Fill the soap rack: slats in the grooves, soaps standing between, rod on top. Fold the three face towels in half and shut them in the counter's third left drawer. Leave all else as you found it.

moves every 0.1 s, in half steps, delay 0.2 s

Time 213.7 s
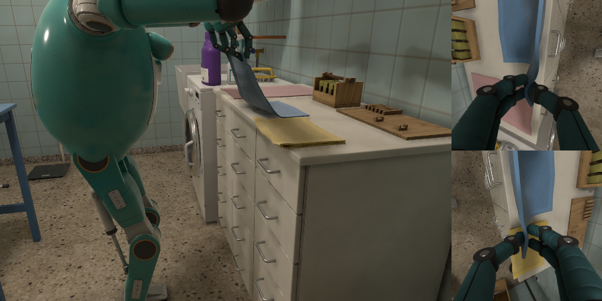C519 R515515521543590509588456519000t500491647i512508648m488508647e506481446 L505514572543590509412544481000t500507647i512494647m488495647e464481637

hold
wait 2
R500498500
hold
hold
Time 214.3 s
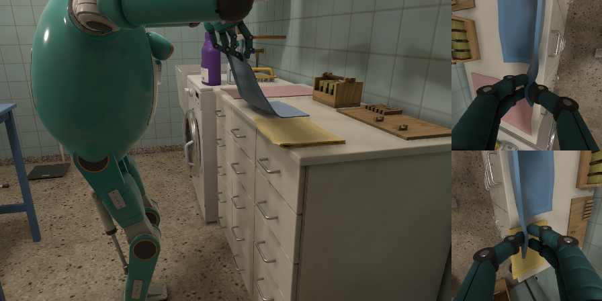C519 R515515521543590509588456519000t500491647i512508648m488508647e506481446 L505514572543590509412544481000t500507647i512494647m488495647e464481637

hold
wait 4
R490488498e499478496 L494490499
R481474495500500502500e497454493 L486482497500500502500e498474501
R477466494501500504500e494444492 L484478496499500504500e495464503
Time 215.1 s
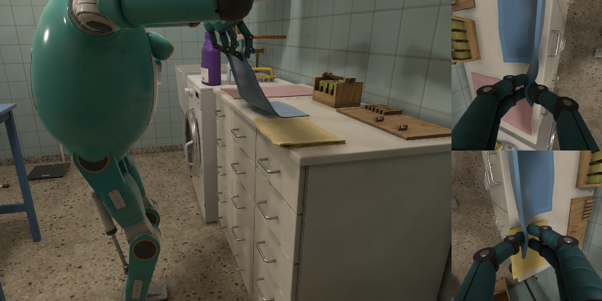C519 R515515521543590509588456519000t500491647i512508648m488508647e506481446 L504514572543590509412543481000t500507647i512494647m488495647e464481637

R479472495499500506500e493448494 L484480496499500504500e496468501
R486482497499500504500e495468497 L490488498499500504500e498482500
Re498488500
hold
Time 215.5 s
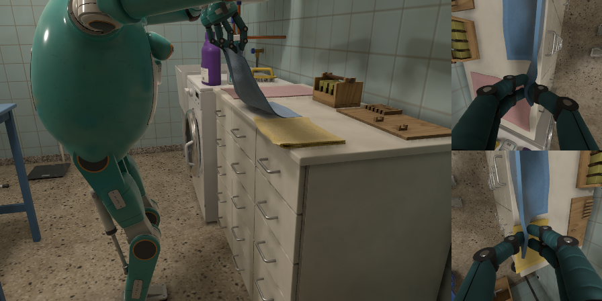C519 R510508520541591508589459519000t500491647i512508648m488507647e505471445 L501509571541591509411542481000t500507647i512494647m488495647e464475637

hold
hold
hold
L502500500
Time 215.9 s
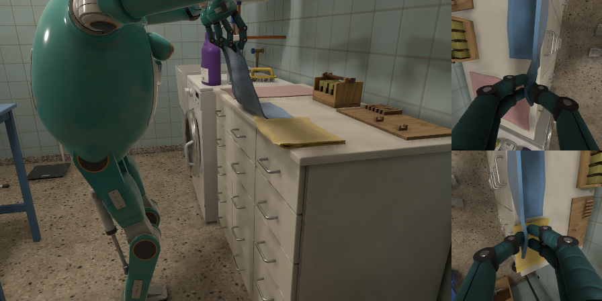C519 R510508520540591509589459519000t500491647i512508648m488507647e505469445 L501509571540591509411541481000t500507647i512494647m488495647e464474637

hold
hold
hold
hold
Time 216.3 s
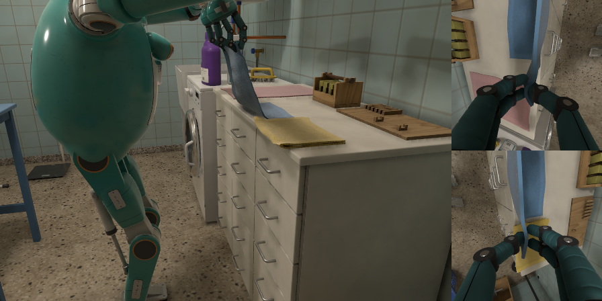C519 R510508520540591509589459519000t500491647i512508648m488507647e505469445 L501509571540591509411541481000t500507647i512494647m488495647e464474637

hold
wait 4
R504526499e496494491 L503520497e498496501
R509552496500500502500e495504485 L503542495500500502500e497496503
R512562495499500504500e499522485 L503552495e500508502
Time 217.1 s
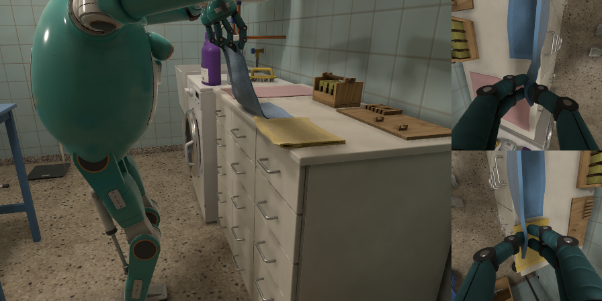C519 R510510520540591508589459519000t500491647i512508648m488507647e504469444 L502511571540591509411541481000t500507647i512494647m488495647e464474637

R514560495499500504500e500534490 L506550493499500504500
R521554497498500508500e500532492 L517548496498502510500
R529548501497500514500 L529546501497500514500
R534546502496500518500 L534548504496500518500
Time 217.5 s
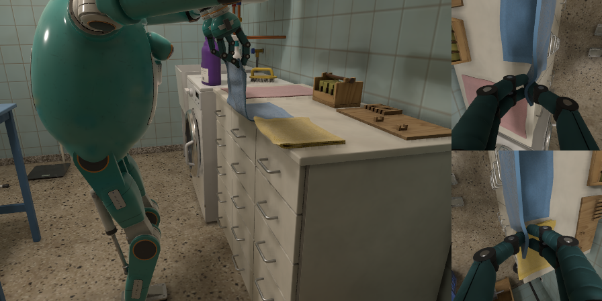C519 R512521519538592508590461520000t500491647i512508648m488507647e504473442 L503520570538592508410539481000t500507647i512494647m488495647e464476637

R536546503496500518500 L538546503496500518500
R544550504494500523500 L548550505494500523500
R554554507495500528500 L558554508494500527500
R560558508495500530500 L561558512493500531500
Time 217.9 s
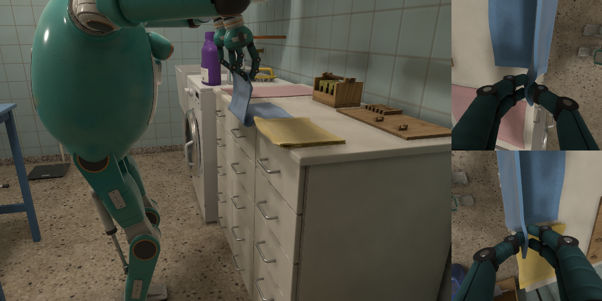C519 R521533520523597504595477521000t500491647i512508648m488507647e505480443 L512532570522597505405523479000t500507647i512494647m488495647e466483634

R560558508493500529500 L561558510493500531500
R558556508493500529500 L559556510493500529500
R556552507494500527500 L555552511494500525500
R554550507494500525500 L553550511494500525500
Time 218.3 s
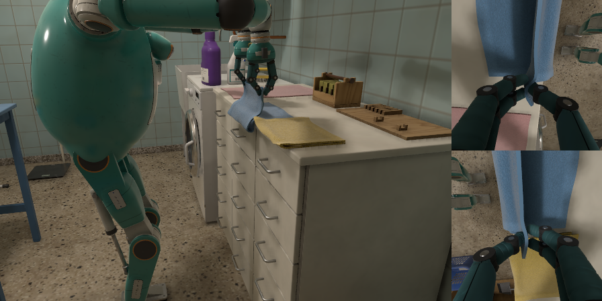C519 R531544521503600500598497521000t500491647i512508648m488507647e507486449 L523543572502600501402502479000t500507647i512494647m488495647e470488628

R550546508492500523500 L549548510494500523500
R534530504496500516500 L531530507496500516500
L513510505
hold
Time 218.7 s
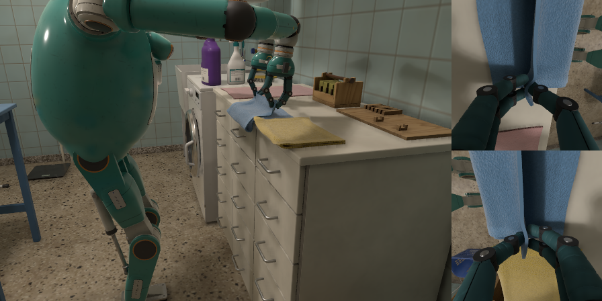C519 R542554523483599496596517521000t500491647i512508648m488507647e508492463 L533553573483599496404483480000t500507647i512494647m488495647e477493614

hold
hold
hold
L500502502
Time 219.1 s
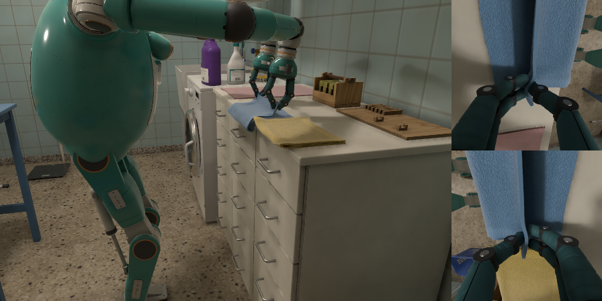C519 R542555523483598497596518521000t500491647i512508648m488507647e508492465 L534553574482598496404482480000t500507647i512494647m488495647e478494611

R500500498
hold
hold
hold
R516510504497500505500 L516510504499500504500
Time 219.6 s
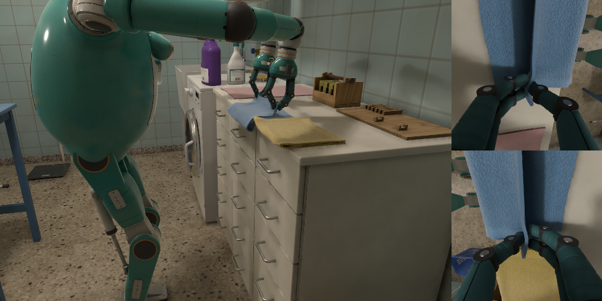C519 R542555523483598497596518521000t500491647i512508648m488507647e508492465 L534553574483598496404482480000t500507647i512494647m488495647e478494611

R528518505496500509500 L529520507498500510500
R525520506498500510500 L527520506498500510500
R520514503499500506500 L519514505498500508500
R516510504499500504500 L516510504
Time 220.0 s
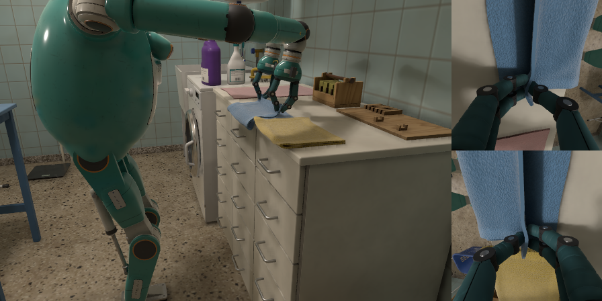C519 R546558523477597495595523521000t500491647i512508648m488507647e508494473 L538557575477597495405477480000t500507647i512495647m488495647e480494602

R514508503499500504500 L512508503501500504500
L508506502
R504502499
hold
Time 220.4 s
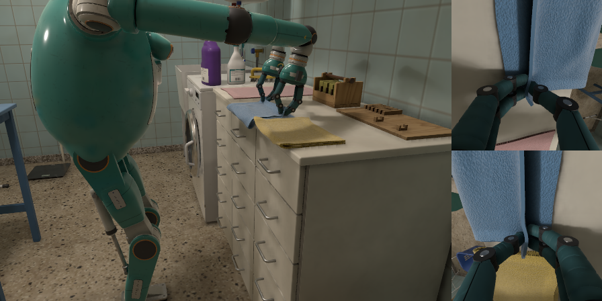C519 R549560524474596495594526520000t500491647i512508648m488507647e508494479 L540558575474596494406474480000t500507647i512495647m488495647e482494593

hold
Lt500484492i500512495
Rt500509495i500494496m500496497 Lt500492495i500505497m500504497
Rt500494498i500507499m500508500 Lt500507498i500491499m500490499
Rt500484499i500516499m500517500 Lt500518499i500482499m500482499
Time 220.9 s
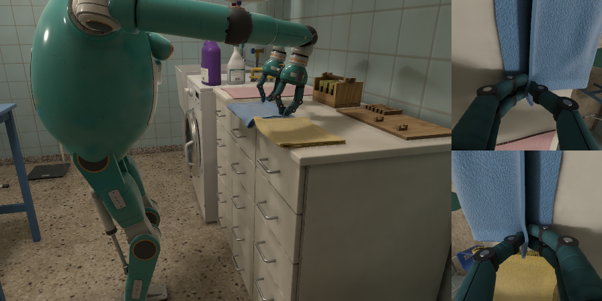C519 R549560524475597495594526521000t500491647i512508648m488507647e508494479 L540558575474597495406474480000t500507647i512495647m488495647e482494591

Rt500483499i500517499m500517500 Lt500520500i500480500m500480500
hold
Rt500494500i500506500m500506500 L500500500t500506500i500493500m500493500
Lm500498500
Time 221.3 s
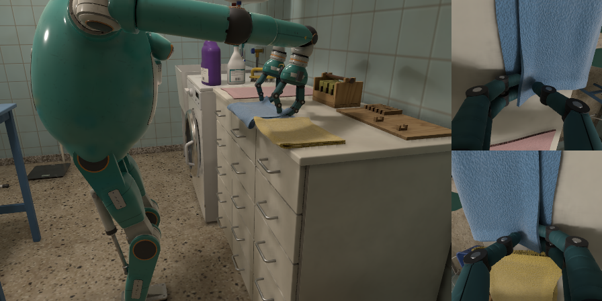C519 R549560524475597495594526520023t500479646i512519647m488519646e508494479 L540558576474597495406474480022t500520646i512482646m488482646e482494591

hold
R501498502500500498500 L502500500499500498500
R506498501501500496500 L506498501499500496500
R510494502502500492500 L510496502502500492500
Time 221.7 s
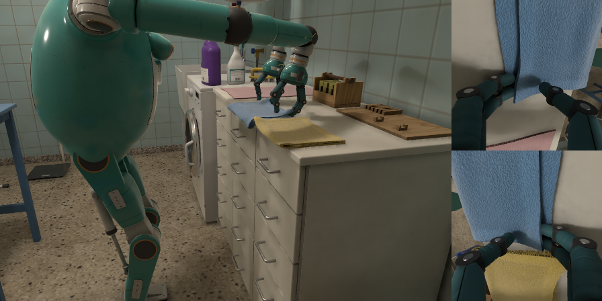C519 R549560524475597495594526520035t500473645i512525646m488525646e508494479 L540558576474597495406474480035t500527646i512475646m488475646e482494591

R511492505503500488500 L512492501503500488500
R512488503503500486500 L514488503503500486500
R512482501504500484500 L514482503504500484500
R508470502504500482500 L510470502505500481500
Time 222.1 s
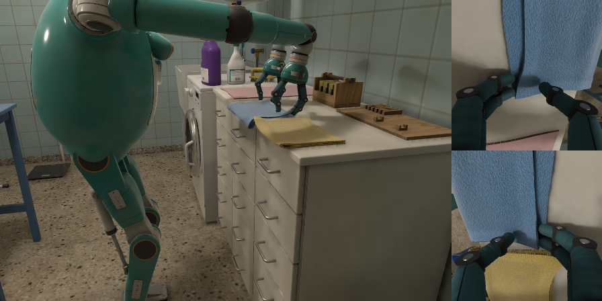C519 R551558525481598496596519521035t500473646i512525647m488525646e508493476 L543557576481598496404481480035t500527646i512475646m488475646e481493597

R504462501504500482500e506474458 L502462500505500481500
R500472500503500488500e503478472 L498472500
L500490500501500496500
hold
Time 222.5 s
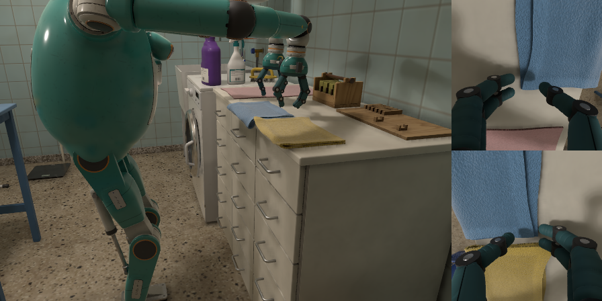C519 R553553525492600498597508521035t500473646i512525647m488525646e509490470 L545551576493600499402493479035t500527646i512475646m488475646e480491606

R502502500500500500500
hold
hold
R498498500 L498500500
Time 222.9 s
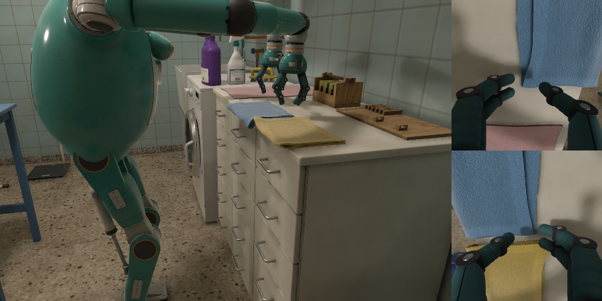C519 R553552525494600499598506521035t500473646i512525647m488525646e509489469 L545550576495600499402495479035t500527646i512475646m488475646e480491608

R498498501 L498500500
L498500500
hold
hold
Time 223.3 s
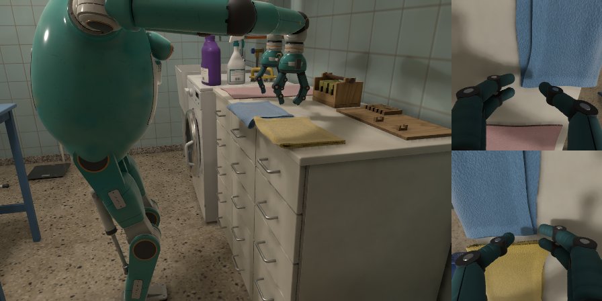C519 R553551525494600499598506521035t500473646i512525647m488525646e509489468 L544550576495600499402495479035t500527646i512475646m488475646e479491608

hold
R482496496502500492500t500492500i500509500m500509500 L479496501502500492500t500508500i500491500m500491500e485494544
R463492493504500484500t500483500i500517500m500517500 L456490502504500484500t500517500i500483500m500483500
R449488490505500479500t500476500i500524500m500524500 L440488502505500481500t500524500i500476500m500476500
R441488490506500477500t500473500i500527500m500527500 L432486500504500476500t500526500i500473500m500473500
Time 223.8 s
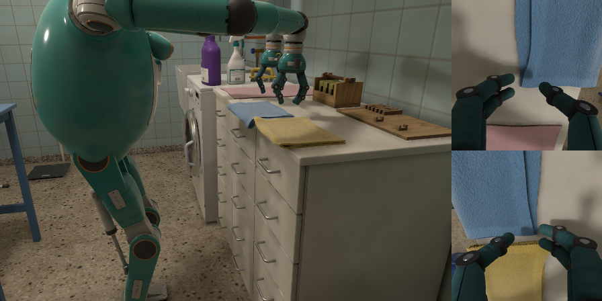C519 R551551524498600499598502521041t500470646i512529647m488529647e509488462 L542550576499600500402499479041t500530646i512471647m488471647e477490616

R435490489506500475500m500520500 L426490501504500474500t500520500m500480500
R427498487506500475500 L421498502506500475500
R423508486508498475500 L419506501506500475500
R421512485508498475500e488502456 L418510499506500475500
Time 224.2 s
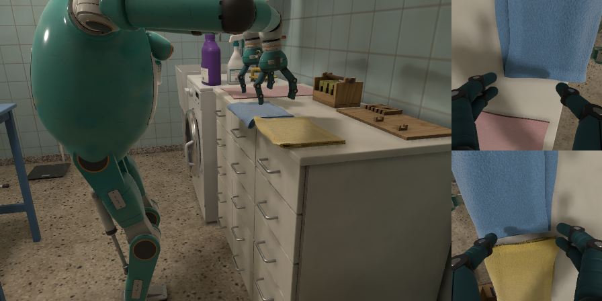C519 R538548522517598503596483520097t500442646i512556647m488556647e506487448 L527547577517599504404517479096t500557646i512444647m488444647e467490633

R433510488505500479500e490502471 L430508500505500479500i500499500
R460504495503500488500i500501500 L459504500503502488500
hold
L500504498500500502500
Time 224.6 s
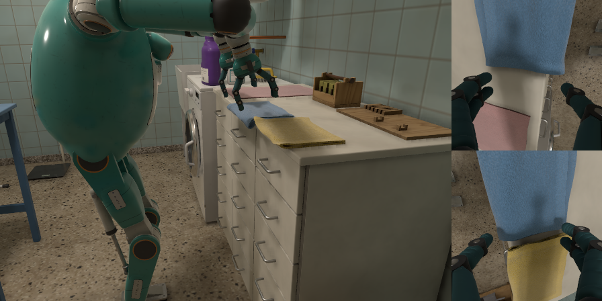C519 R524550520534594507592465520101t500440646i512558647m488558647e504488441 L512549578534594507408535480101t500560646i512442647m488442647e460491641

L502502499
hold
hold
L500498500
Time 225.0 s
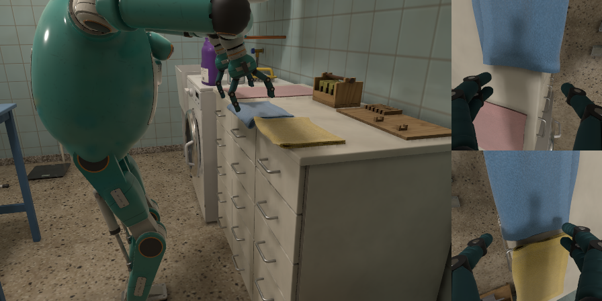C519 R523550520534594507592465520101t500440646i512559647m488558647e504488441 L512549578534594507408534480102t500560646i512441647m488442647e460491641

hold
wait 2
B500501500
B500503500
B500507500
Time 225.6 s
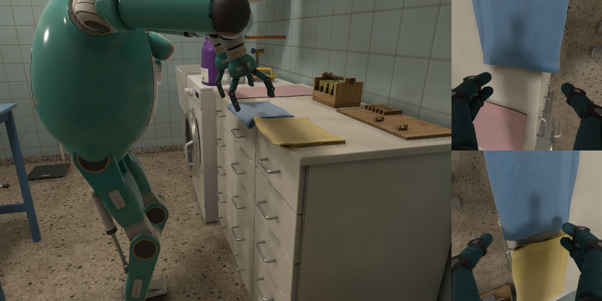C519 R523550520534594507592465520101t500440646i512559647m488558647e504488441 L512549578534594507408534480102t500560646i512441647m488442647e460491641

B500511500
B500515500
B500518500
B501522500
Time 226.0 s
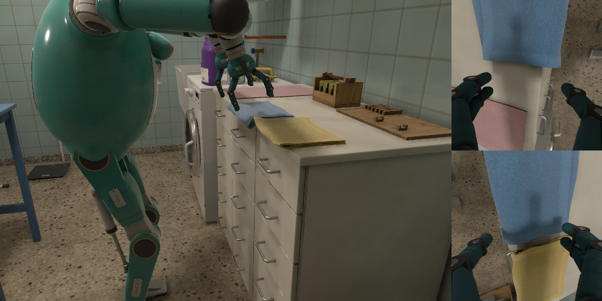C519 R522550524534594507592465520101t500440646i512559647m488558647e503488446 L511549582534594507408534480102t500560646i512441647m488442647e459491645

B501524500
L501500502 B500527500
B500529500
B500532500
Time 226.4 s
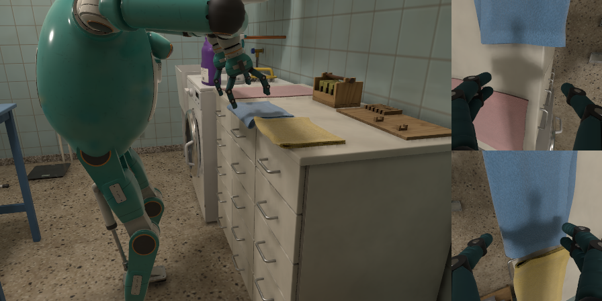C519 R521550532534594507592465520101t500440646i512559647m488558647e502488453 L509549590534594507408534480102t500560646i512441647m488442647e458491652

B501534500
B501535500
B501536500
B500538500
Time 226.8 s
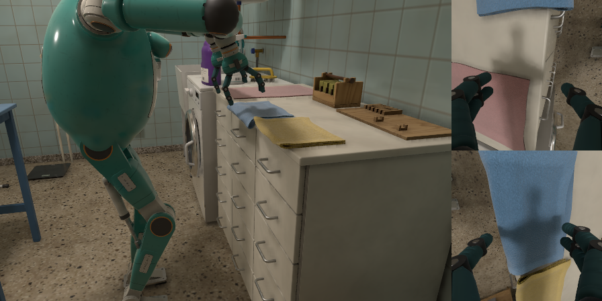C519 R517550548534594507592465520101t500440646i512559647m488558647e498488470 L506549606534594507408534480102t500560646i512441647m488442647e454491669

B500539500
B500539500
B501540500
B501540500
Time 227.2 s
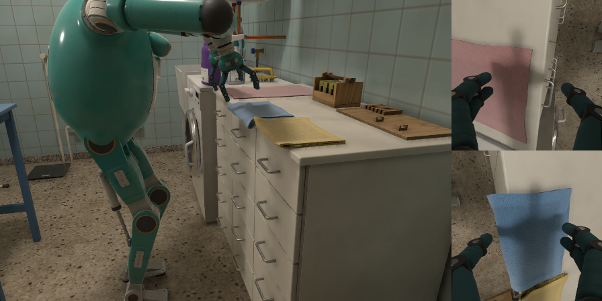C519 R514550562534594507592465520101t500440646i512559647m488558647e495488482 L503549620534594507408534480102t500560646i512441647m488442647e452491681

B501539500
B500538500
B500536500
B500535500
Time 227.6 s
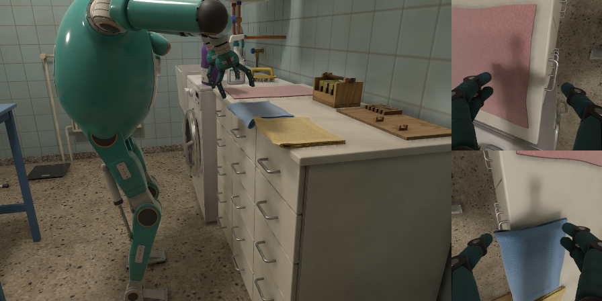C519 R511550579534594507592465520101t500440646i512559647m488558647e492488498 L500549637534594507408534480102t500560646i512441647m488442647e448491698

B501534500
B501532500
B501529500
B500526500
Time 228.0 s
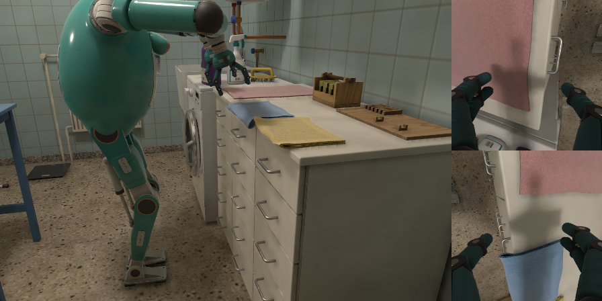C519 R508550593534594507592465520101t500440646i512559647m488558647e489488513 L496549651534594507408534480102t500560646i512441647m488442647e445491713

B500524500
B500521500
B500517500
B500514500
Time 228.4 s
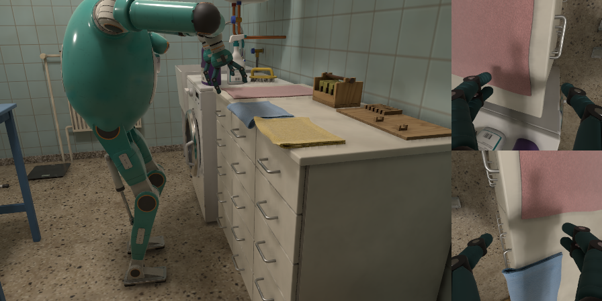C519 R505550604534594507592465520101t500440646i512559647m488558647e487488525 L494549662534594507408534480102t500560646i512441647m488442647e443491724

B500511500
B500507500
B500504500
hold
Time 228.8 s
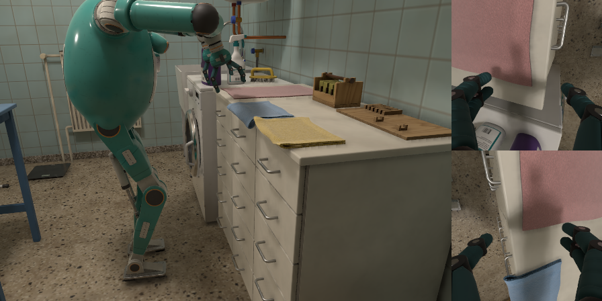C519 R504550610534594507592465520101t500440646i512559647m488558647e485488532 L493549668534594507408534480102t500560646i512441647m488442647e441491731

hold
R500504500 L500504500
R498524501 L496524499
R493552503 L491550496
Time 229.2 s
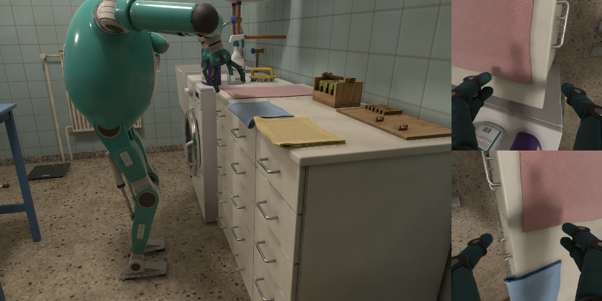C519 R504550610534594507592465520101t500440646i512559647m488558647e485488532 L493549668534594507408534480102t500560646i512441647m488442647e441491732

R491568502 L487566495
R491566502500502500500 L489564495
R494546501 L492546498
R498526500 L496526499
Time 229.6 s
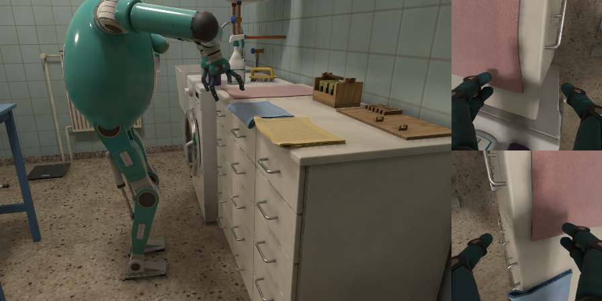C519 R503561611534594507592465520101t500440646i512559647m488558647e484494533 L491560668533594507408534480102t500560646i512441647m488441647e440497731

R500514500 L498516500
R500514500 L500514500
L500510500
hold
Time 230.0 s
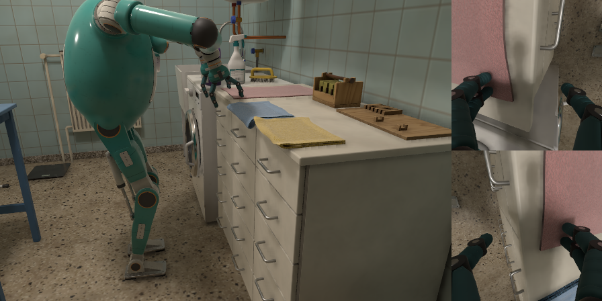C519 R502567611534594507592465519101t500440646i512559647m488559647e484499534 L490565667534594507408534480102t500560646i512441647m488441647e439501731

hold
R500504500i500499500
R498504500 L498500500
R490504498 L490500498
R481502495i500498500 L481502495
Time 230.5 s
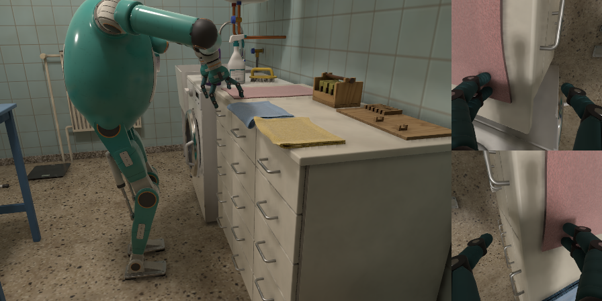C519 R502567611535593507592465519102t500440646i512560646m488559647e484499534 L490566667534594507408535480103t500560646i512440646m488441647e439502731

R473502494 L475502494
R471502493i500496501e499498496 L475500494
R473502494m500497500e499496496 L474500496i500503501m500502500
R473502492i500496501e499500496 L474500496
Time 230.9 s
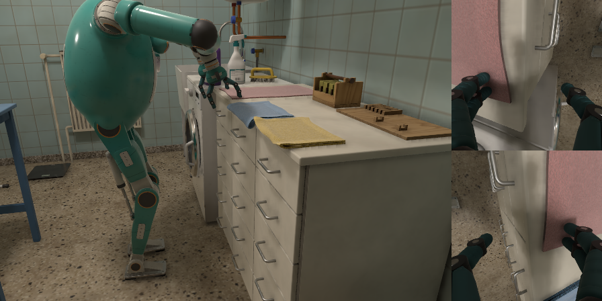C519 R499567610535593507592465519104t500440646i512561646m488561646e483500533 L487566667534594507408535480104t500560646i512439646m488439647e439502731

R471504493i500495501m500496500 L475500494i500504501m500503500
R473504494 L475502494500500500500e500498502
R473502494m500496501 L475500494i500504500
R473504494i500494501 L476500496
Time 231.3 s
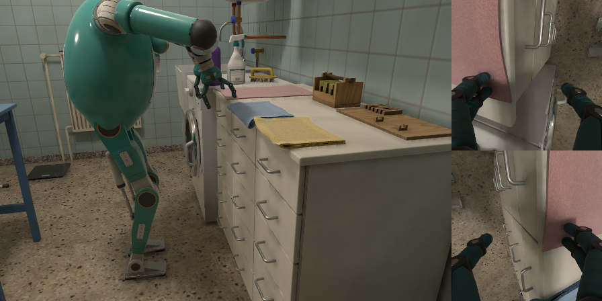C519 R493567609535593507592464519103t500440646i512561646m488560646e483500532 L480566665534594507408535480103t500560646i512440647m488441646e438503732

R483504494
R490504498 L496502499
Ri500494501m500496501
hold
